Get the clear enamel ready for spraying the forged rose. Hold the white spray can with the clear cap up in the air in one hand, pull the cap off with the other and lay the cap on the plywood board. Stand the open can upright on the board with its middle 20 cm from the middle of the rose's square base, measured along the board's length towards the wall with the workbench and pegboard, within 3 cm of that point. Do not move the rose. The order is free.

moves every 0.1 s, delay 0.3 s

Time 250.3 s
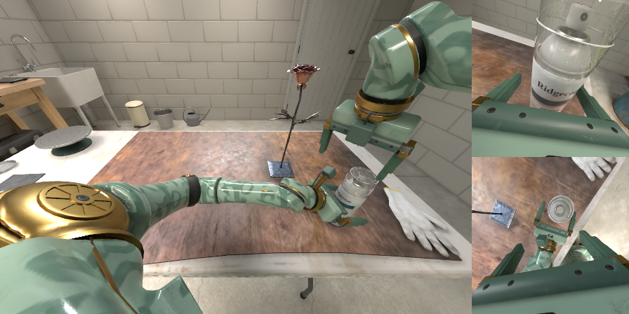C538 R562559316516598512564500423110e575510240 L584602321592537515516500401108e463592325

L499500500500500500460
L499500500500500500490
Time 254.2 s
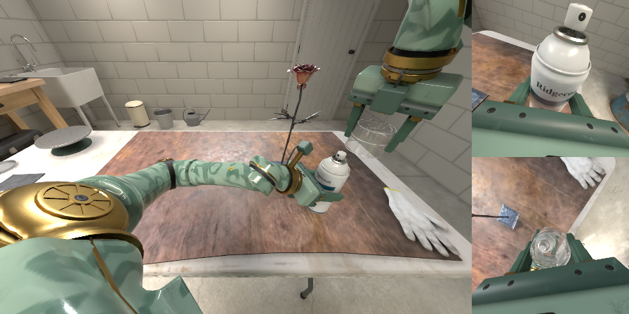C538 R569547317515598512564500423062e572505239 L559584323590538522523500403066e444583332

R513547500 L456515535500487500500e454480493
R509548500 L456513537500487500500e457476493
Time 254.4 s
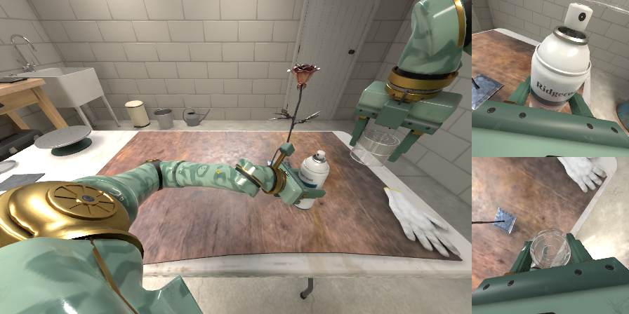C538 R575556318515598512564500423062e576510239 L549587329588538529532500405066e433582331

R506549500 L456512539500488500500e461473493
R504549500 L458510542500488500500e467470494
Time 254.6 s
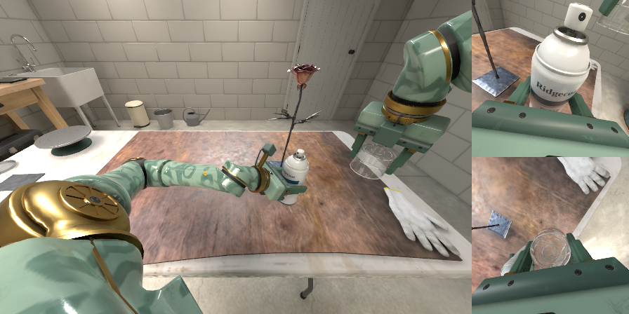C538 R578566318515598512564500423062e580515239 L540591336585538537540500408066e423578330

R504549500 L460508544500488500500e473468495
R503548499 L463506546501489500500e479467497
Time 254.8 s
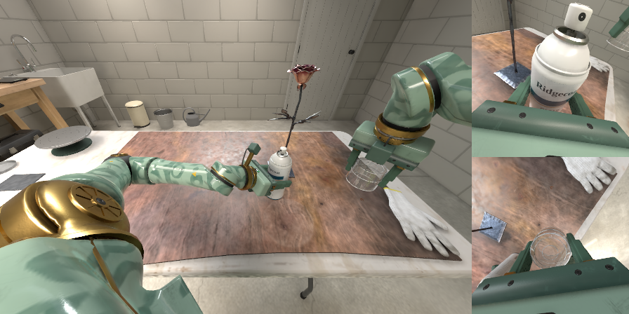C538 R579576318515598512564500423062e583520239 L531593344582538544547499412066e415572328

R503549499 L464505547501489500500e485470498
R503549500 L466505547500489500500
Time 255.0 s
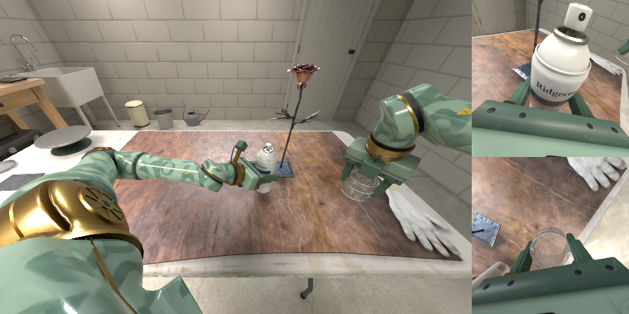C538 R580586318515598512564500423062e584526240 L523595354578537550555499416066e409565327

R502543500 L470507542500491501500
R501535499 L475508535500492501500
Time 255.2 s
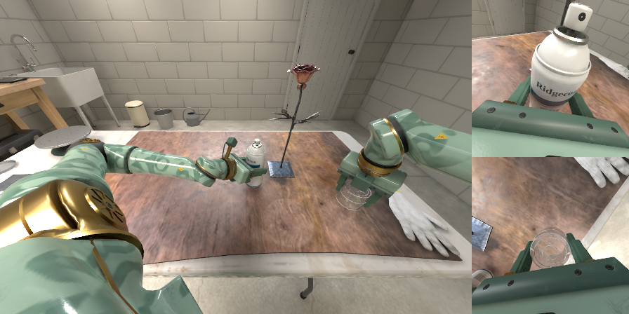C538 R581597318515598513564500423062e585532240 L516596364574537556561500420066e405559327

R500528499 L481509526500494500500
R500522499e499518501 L486511517500496500500
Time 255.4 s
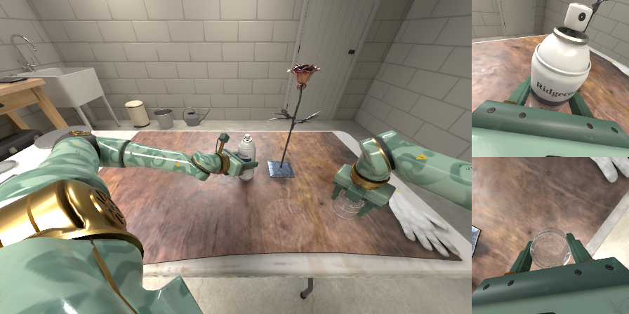C538 R581606318515598512564500423062e585538241 L510598373570537561566500425066e404555327

R500514500 L491510510501497500500
R500509499 L494508505
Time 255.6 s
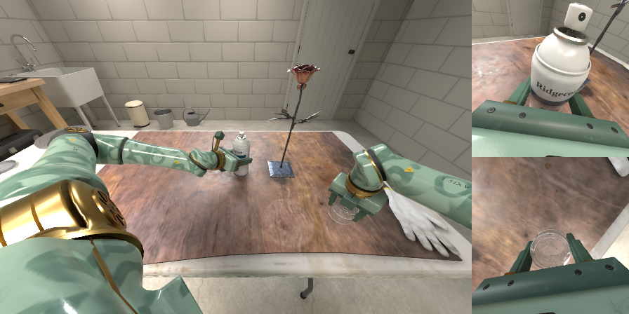C538 R581613318515598513564500423062e585542241 L505600379567538564569500428066e403554326

L497508502
R500503500500501500500
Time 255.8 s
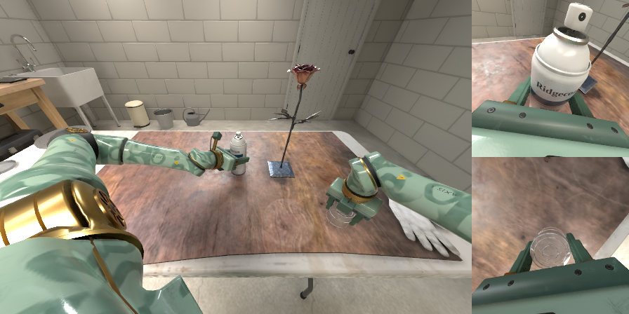C538 R581616318515598513564500423062e585545242 L504601382566536566570500429066e403555327

L499508501
hold
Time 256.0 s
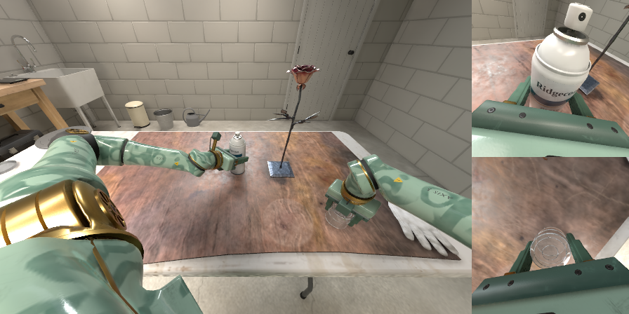C538 R581617319516598513564500423062e585546242 L503601382566536566571501429066e403555327

hold
R500501501500500500500 L500500501500500500500
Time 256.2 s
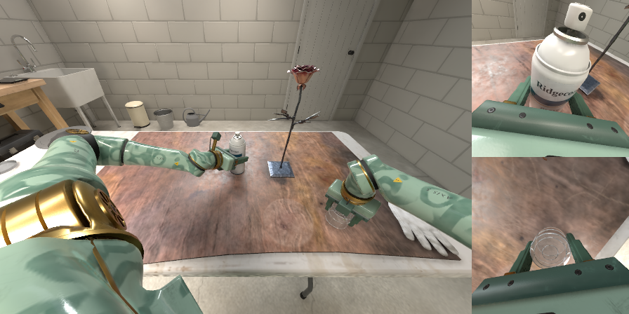C538 R581617319516598513563500423062e585546242 L504601382566536566571501429066e403555327

hold
hold
hold
